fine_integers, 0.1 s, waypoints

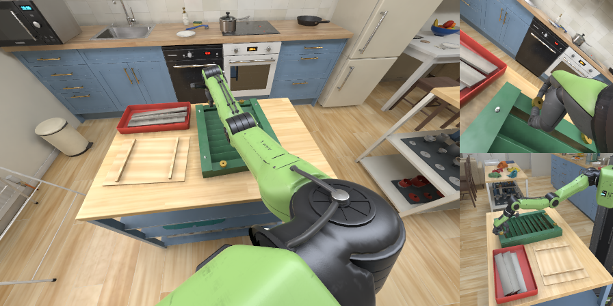R 749 -366 60, 0 0 -100, 91 -42 0, 9, tips 18 29 106, 18 63 108, 6 44 67, -10 41 59. Base. Head -35 52. Camera 112 -43 540, 51 -35 -79, -57 -82 0
74862,-36566,5975,-26462,-16907,33,901,1764,2948,10607,1768,6341,10760,621,4355,6719,-986,4056,5921,0,0,0,-6093,9061

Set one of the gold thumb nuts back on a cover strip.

74556,-29909,7304,-25605,-18226,-227,0,1770,3355,10392,1875,5624,10530,622,4457,6370,-987,4232,5597,0,0,-3,-6082,9060
